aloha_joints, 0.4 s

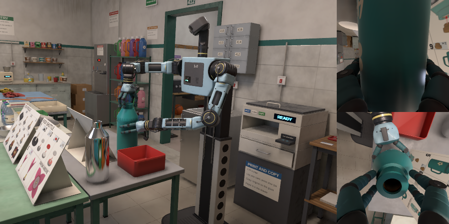R joints 87 46 -89 103 -93 90 -141, 473 -175 314, 0 0 -100, 95 31 0, 66, tips 19 -41 131, 19 41 131, -19 42 131, -19 -42 131. L joints 16 7 -53 78 75 -14 -150, 466 -166 173, 46 -85 -24, 88 48 0, 112, tips 19 69 128, 19 -69 129, -19 -72 127, -19 72 127. Torso joints 862. Base. Camera 1119 1309 590, -53 -83 -19, -85 53 5
[0.284, 0.114, -0.933, 1.359, 1.316, -0.236, -2.626, 1.00, 0.019, 0.069, 0.128, 0.019, -0.069, 0.129, -0.019, -0.072, 0.127, -0.019, 0.072, 0.127, 1.514, 0.801, -1.545, 1.796, -1.617, 1.566, -2.459, 0.59, 0.019, -0.041, 0.131, 0.019, 0.041, 0.131, -0.019, 0.042, 0.131, -0.019, -0.042, 0.131, 0.862, 0.000, 0.000, 0.000]

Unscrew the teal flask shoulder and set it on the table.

[0.282, 0.114, -0.931, 1.364, 1.306, -0.239, -2.616, 0.96, 0.019, 0.047, 0.134, 0.019, -0.038, 0.135, -0.019, -0.038, 0.135, -0.019, 0.040, 0.135, 1.527, 0.798, -1.556, 1.792, -1.604, 1.563, -1.731, 0.59, 0.018, -0.041, 0.131, 0.019, 0.042, 0.131, -0.019, 0.042, 0.131, -0.019, -0.042, 0.131, 0.860, 0.000, 0.000, 0.000]
